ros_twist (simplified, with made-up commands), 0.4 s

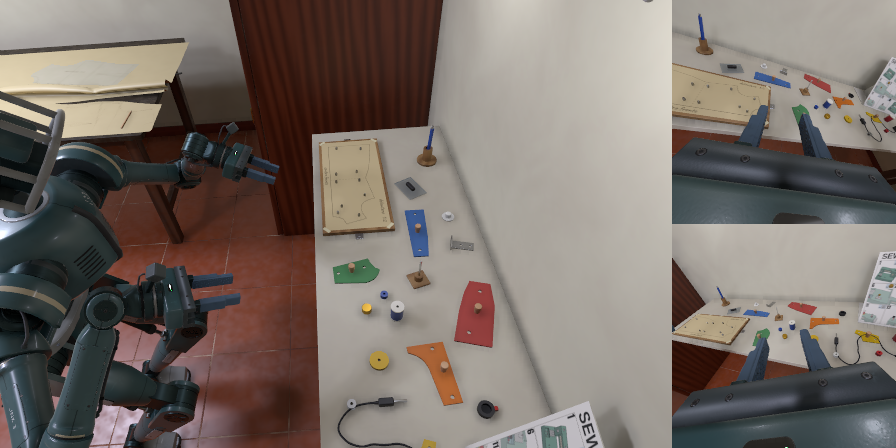R 473 -231 312, 90 30 -33, 34 -94 7, 44. L 536 195 235, 90 -20 -38, -16 -98 12, 44. Base. Camera 660 -731 979, 3 69 -72, 99 -9 -5

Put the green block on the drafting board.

right_twist: {linear: {x: 0.029, y: -0.090, z: -0.007}, angular: {x: 0.01, y: 0.18, z: -0.68}}
right_gripper: {position: 0.044}
left_twist: {linear: {x: 0.122, y: -0.142, z: -0.128}, angular: {x: 0.14, y: 0.25, z: 0.08}}
left_gripper: {position: 0.044}
cmd_vel: {linear: {x: 0.000, y: 0.000}, angular: {z: 0.000}}
